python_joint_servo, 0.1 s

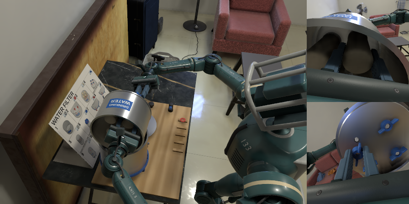R joints 85 54 -85 81 2 62 -75, 531 -145 1070, 3 100 8, 95 -1 -30, 20. L joints 78 37 -69 82 -22 49 -93, 535 6 1083, -1 -100 0, -95 1 -33, 46. Torso joints 295. Base. Camera 333 682 1836, 12 -72 -69, -98 -20 3
right.servo_j([1.483, 0.944, -1.491, 1.408, 0.041, 1.078, -1.306])
right.gripper.move(0.020)
left.servo_j([1.366, 0.638, -1.207, 1.431, -0.385, 0.856, -1.623])
left.gripper.move(0.046)
torso.move(0.295)
base.move(0.000, 0.000, 0.000)

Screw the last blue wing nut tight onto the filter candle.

right.servo_j([1.525, 0.927, -1.511, 1.372, -0.005, 1.119, -1.254])
right.gripper.move(0.000)
left.servo_j([1.367, 0.623, -1.210, 1.433, -0.390, 0.839, -1.620])
left.gripper.move(0.036)
